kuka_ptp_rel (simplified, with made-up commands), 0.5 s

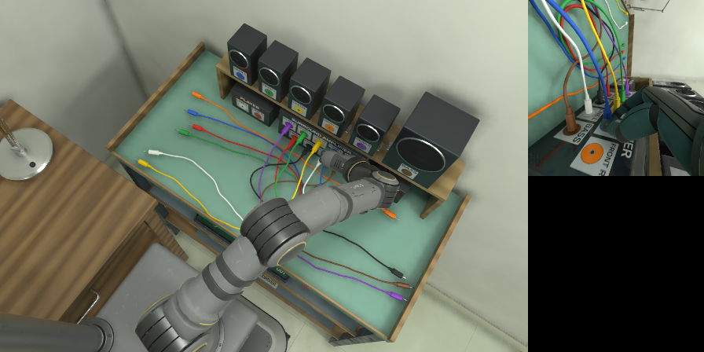R joints 16 51 -7 80 -109 -67 3, 595 -38 85, 64 18 -74, -21 98 5, 0, tips 21 34 103, 13 50 105, 6 37 53. Torso joints 589. Base. Camera 111 -148 1062, 32 21 -92, 56 -83 0

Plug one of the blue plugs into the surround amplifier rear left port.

PTP_REL {A1 0.23, A2 -1.78, A3 -0.08, A4 2.73, A5 0.17, A6 0.06, A7 -1.23}
SET_thumb({thumb_x 1.9, thumb_y -9.4, thumb_z 4.8})
SET_index({index_x -2.6, index_y 11.4, index_z 6.9})
